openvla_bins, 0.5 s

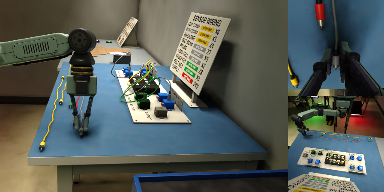R -187 84 848, -5 98 16, 98 2 18, 11. Base. Camera 397, 9 -94 -32

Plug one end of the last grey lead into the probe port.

119 59 158 157 190 150 0 128 128 128
